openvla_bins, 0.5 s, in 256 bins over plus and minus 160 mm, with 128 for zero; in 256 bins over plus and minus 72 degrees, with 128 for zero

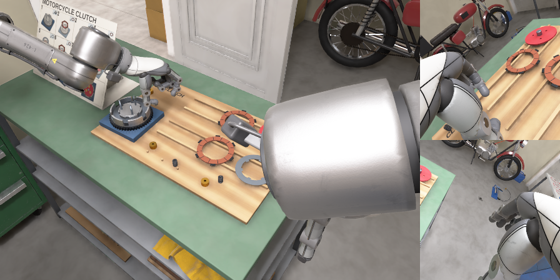R 151 94 405, 2 71 71, 76 -47 45, 104, tips 9 -10 133, 25 112 135, 7 113 135, -11 113 131. L -122 -111 898, 21 70 68, -85 48 -23, 23, tips 15 -23 122, 17 -78 123, 7 -47 80, -11 -43 71. Camera 659, -2 -71 -71

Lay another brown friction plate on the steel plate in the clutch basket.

128 128 128 128 128 128 255 128 128 128 128 128 128 128 128 128 128 128 128 212 168 102 123 127 135 58 128 128 128 128 128 128 128 128 128 128 128 128
